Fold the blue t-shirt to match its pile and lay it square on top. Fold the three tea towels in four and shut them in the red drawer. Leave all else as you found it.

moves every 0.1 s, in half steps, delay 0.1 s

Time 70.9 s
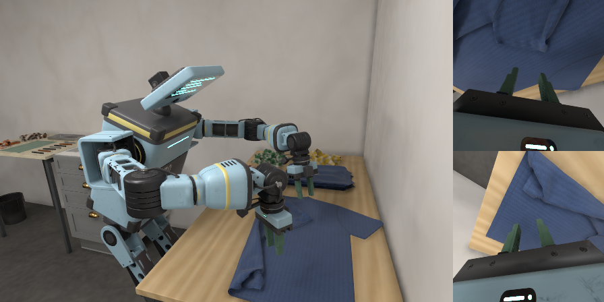C517 R526630426505600502454500589034e450570403 L570629504509598482592500540042e528577583

R482516497498474504500 L505516511509526504500
R483516499498474504500 L506518513509526504500
R485518498498474504500 L507520512510526501500
R486518497498474504500 L506520510510524501500
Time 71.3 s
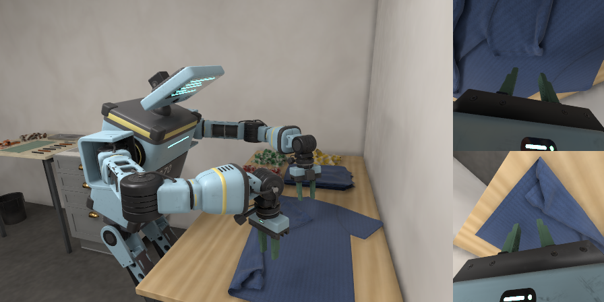C517 R522634425501600501435500576034e448572402 L571634507502599488598500518042e528578578

R486520497497476502500e492500495 L506518510508524502500
R486520497498476501500 L506518510507524500500
R487518498498476501500 L507520512506524499500
R489520497500476500500 L506520510506524499500
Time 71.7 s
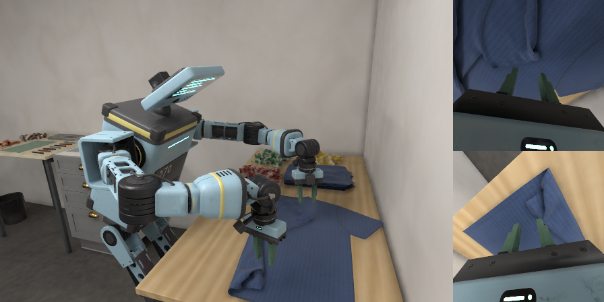C517 R519637425500600500423500564034e447572401 L573638509500600493600500502042e527579576

R491522496500476500500 L506520510507524500500
R491522496500476500500 L506522510505524501500
R492524498500476500500 L505524509504524500500
R493528497500476500500 L505524509503522498500e499502494
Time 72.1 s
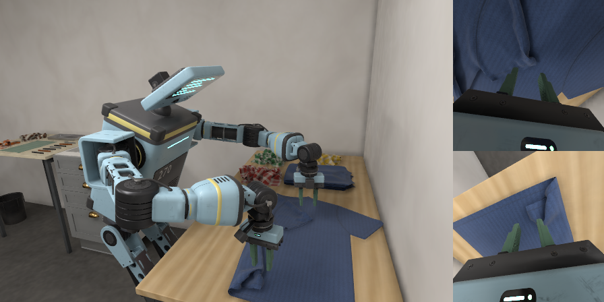C517 R517642424500600500412500548034e445574400 L574642511499600497599500483042e526581573

R493528497500478500500 L507524507503522498500
R493526497500480500500 L507522507503520498500
R496518498500488500500 L503518505503512501500
hold
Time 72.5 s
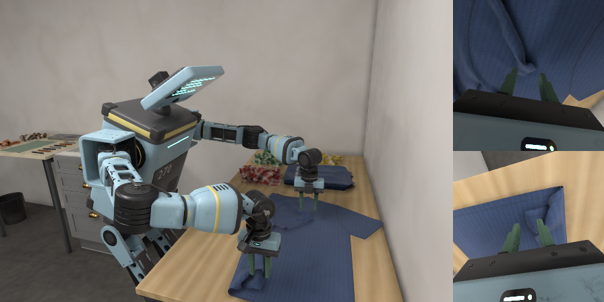C517 R516648423500600500406500534034e444577400 L575648513500600500595500468042e526582572

hold
hold
R498510501 L500510500
R499520503 L499520498
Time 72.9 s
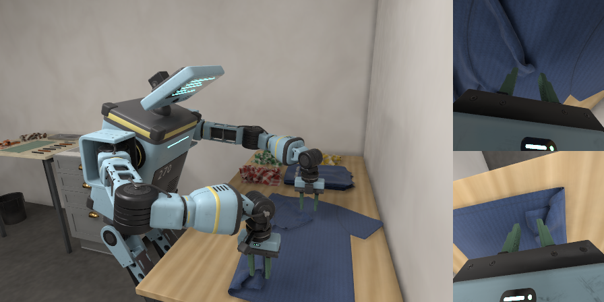C517 R516648423500600500406500533034e444577400 L575648513500600500595500467042e526583571

R498522504 L499524498
R498520504498498501500 L499522498499502498500
R497522502 L497522499
R498522501500500500500 L497522499502500499500
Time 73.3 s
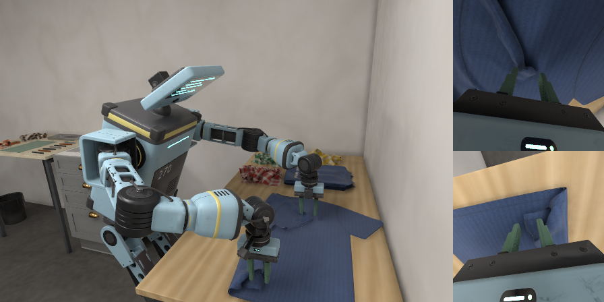C517 R515653424500600500405500532034e444579400 L575653512500600500594500467042e525585571

R498522501 L499524498
R498520501 L498522497
R498512501 L500514500
hold
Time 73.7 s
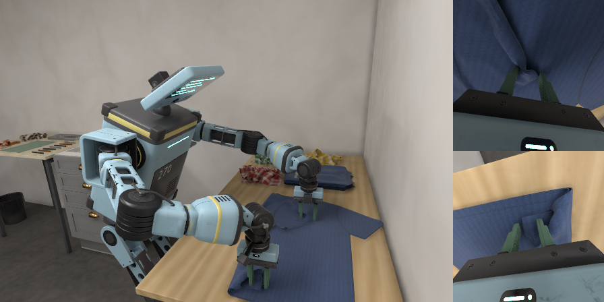C517 R515658424500600500406500533034e445582400 L575658512500600500594500467042e524588569

hold
hold
R496502500500500500491 L496500500500500500491
R494500501 L490500504
R492500502500500500491e498492497 L489500505
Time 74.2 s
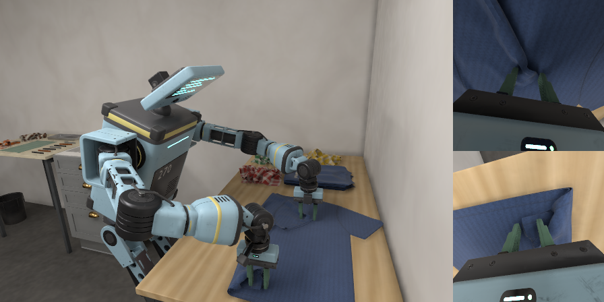C517 R514658424500600500406500533025e444582400 L574658512501600500594500467042e525588571

R493500504 L490500504
R493500504500500500492 L492500502500500500491
R492500502 L491498501500500500491
R492500502500500500496 L490500504500500500491
